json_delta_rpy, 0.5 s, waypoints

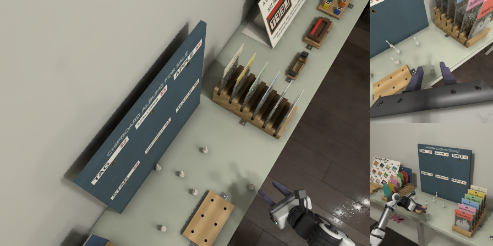R 687 -168 132, 77 -22 -60, -26 -96 1, 42. Base. Camera 736 147 1162, 26 -27 -93, -73 -68 0

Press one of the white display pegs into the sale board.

{"arm": {"position": {"x": 12.4, "y": 6.4, "z": -57.9}, "rotation": {"roll": 0.2, "pitch": 0.5, "yaw": -1.0}}}
